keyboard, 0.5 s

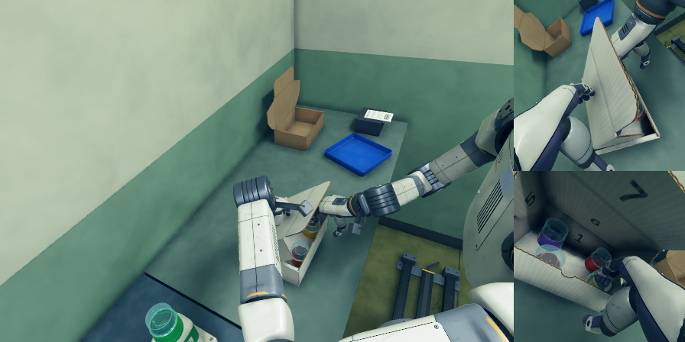R 143 714 565, -12 99 9, -78 -15 61, 57, tips 15 10 124, 24 83 125, 6 81 124, -10 41 66, -21 39 60. L 1 619 483, -3 99 -13, -34 -13 -93, 96, tips 15 25 116, 21 -119 116, 4 -120 117, -12 -120 113, -28 -116 93. Base. Camera 1564, -6 64 76, 100 9 0

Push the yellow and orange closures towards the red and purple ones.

R> a19 s4 z2 middle 0 2 1
